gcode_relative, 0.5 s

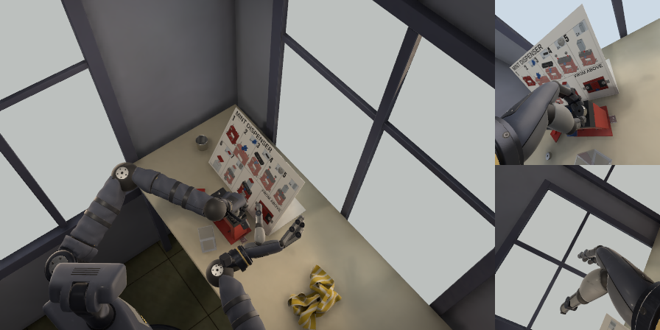R 544 -202 553, 89 39 23, 40 -91 0, 96, tips 15 -12 123, 21 106 124, 4 106 125, -13 107 122, -28 104 102. L 601 14 173, -1 1 -100, -99 -16 1, 18, tips 15 -30 124, 24 -64 126, 6 -62 125, -10 -41 57, -22 -41 51. Base. Camera 68 -523 1686, 40 36 -84, 67 -74 0

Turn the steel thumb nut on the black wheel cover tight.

T2 G91 G1 X0.1 Y0.8 Z-0.1 A-0.3 B0.0 C-51.0 S2.9
T2 M100 (ring) 0.1 -0.8 -1.9
